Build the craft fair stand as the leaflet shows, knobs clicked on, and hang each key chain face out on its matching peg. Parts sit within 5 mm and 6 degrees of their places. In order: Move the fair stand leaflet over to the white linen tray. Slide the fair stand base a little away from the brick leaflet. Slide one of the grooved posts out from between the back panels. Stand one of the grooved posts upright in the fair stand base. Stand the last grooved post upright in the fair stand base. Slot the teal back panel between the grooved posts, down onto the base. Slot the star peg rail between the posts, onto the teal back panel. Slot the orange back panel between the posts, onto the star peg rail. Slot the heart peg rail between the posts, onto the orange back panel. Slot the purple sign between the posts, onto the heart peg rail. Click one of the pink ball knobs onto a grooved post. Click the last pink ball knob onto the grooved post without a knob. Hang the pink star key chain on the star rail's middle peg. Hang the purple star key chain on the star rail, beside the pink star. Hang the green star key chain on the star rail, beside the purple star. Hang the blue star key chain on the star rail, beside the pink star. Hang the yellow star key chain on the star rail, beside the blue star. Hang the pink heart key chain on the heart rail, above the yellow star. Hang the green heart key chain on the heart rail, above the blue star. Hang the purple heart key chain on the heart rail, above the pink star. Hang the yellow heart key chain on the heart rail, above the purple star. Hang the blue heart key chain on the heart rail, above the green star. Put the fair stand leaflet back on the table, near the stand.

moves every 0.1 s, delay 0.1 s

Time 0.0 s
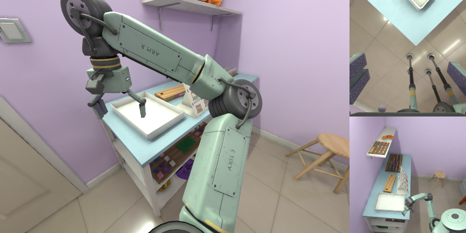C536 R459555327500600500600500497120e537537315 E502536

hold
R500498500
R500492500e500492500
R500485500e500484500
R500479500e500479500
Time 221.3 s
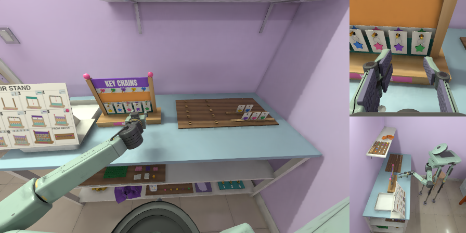C541 R455605374485534593599500516053e404584247 E479542

R564498503500502500500
R566498503
R562498503500501500500
R564498503500502500500
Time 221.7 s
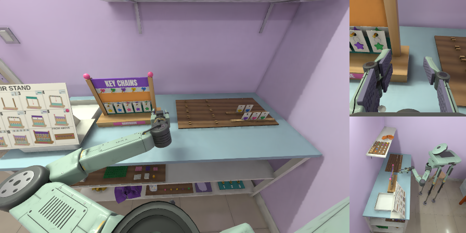C541 R484604375487534593599500514053e409586275 E479542

R564498503
R564498503500501500500
R565498502500502500500e552451559
R564498502500502500500e561426551
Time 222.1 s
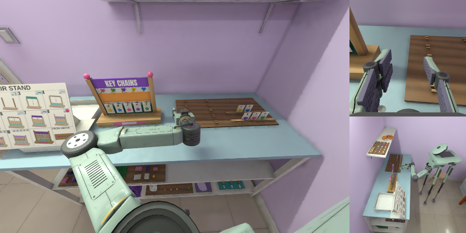C541 R512604376489535593599500512053e426585304 E479542

R564496502e568436542
R563498502499502499500e568456531
R563497503e565474525
R565496502499502500500e563494523
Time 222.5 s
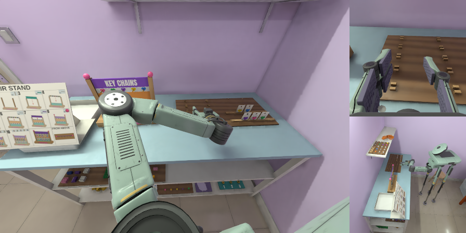C541 R540602377491534594600500510053e455558323 E479542

R565498502e560507520
R564498502500502500500e561496512
R565498502e563489505
R563497502500502500500e558499502
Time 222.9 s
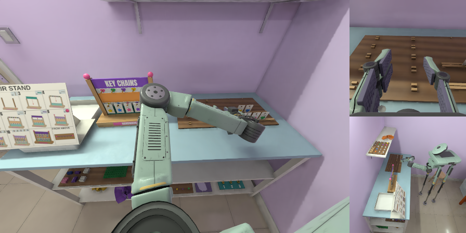C541 R568601378492534594600500508053e483556332 E479542

R563498502500503500500
R563498503
R565498503500502500500
R564501503500503500500
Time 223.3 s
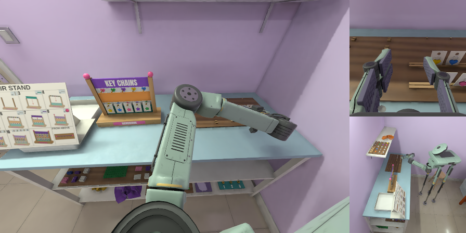C541 R596600379494534594600500506053e509557331 E479542

R562505505
R556512508
R550520510e545527483
R536521510
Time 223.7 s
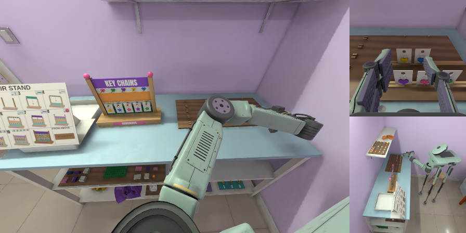C541 R622603382495534594600500505053e534563325 E479542

R523517508
R510509505
R502503503
hold
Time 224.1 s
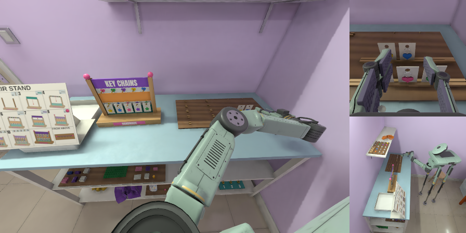C541 R631609384496534594600500504053e545571319 E479542

R499501501500501500500
hold
R500502501
R500510504e500501499
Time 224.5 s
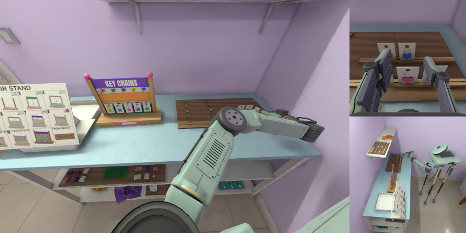C541 R631609384497534594600500503053e544571320 E479542

R500517506e503500497
R500515506
R500509505
R499505505
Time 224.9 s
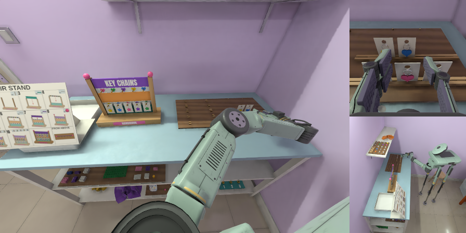C541 R631615387497534594600500503053e546572319 E479542

R499504505
hold
R500501501
R500501501500500500490
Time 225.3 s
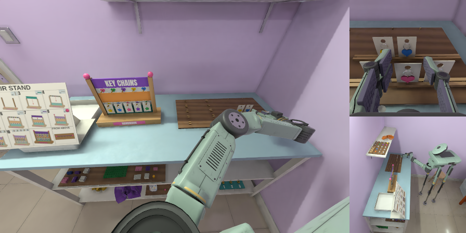C541 R631616388497534594600500503053e546573319 E479542

hold
hold
hold
hold
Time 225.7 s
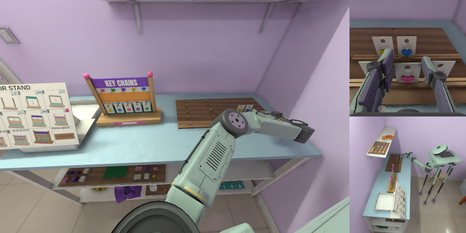C541 R631616388497534594600500503046e546573319 E479542

hold
R500500500500500500496
R500496500
R500489500
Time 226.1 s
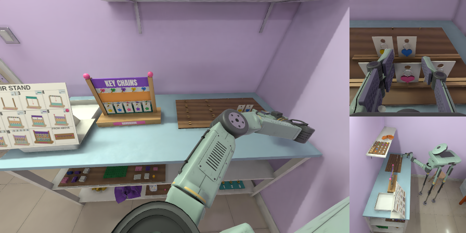C541 R631616388497534594600500503045e546573319 E479542

R500478500
R500468500
R498459500
R494455500
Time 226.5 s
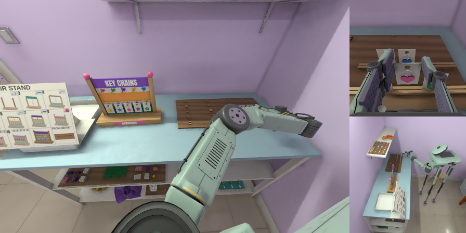C541 R631602388497534594600500503045e544565319 E479542

R483461499
R465475498
R449488497
R441494497499499500500
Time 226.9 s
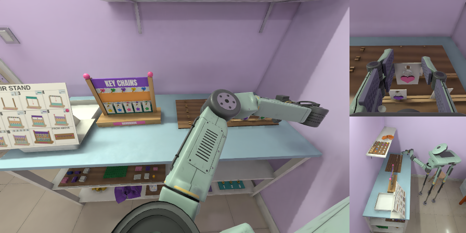C541 R620591387498534594600500503045e535557322 E479542

R437496497e441482514
R433497496e438483510
R434497496e440484504
R434498496e437497504
